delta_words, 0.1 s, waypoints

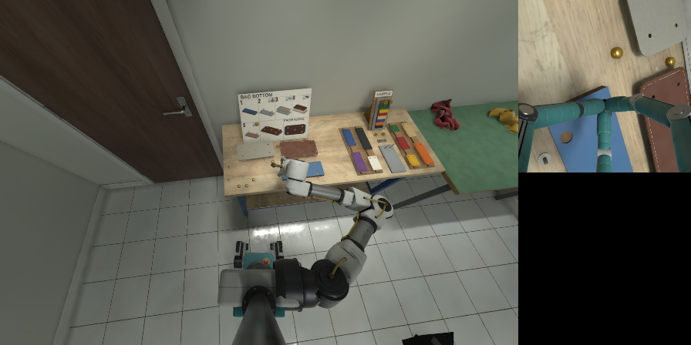R 131 863 455, -7 86 50, 65 -35 68, 1, tips 0 -6 199, 7 3 200, -7 3 200. Base. Camera 1780, 0 90 44, 100 0 0

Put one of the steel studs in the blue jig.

R right 39 up 2 near 7 cw 1 tipright 2 close 1t500502499i494497498m506497498 B499500500
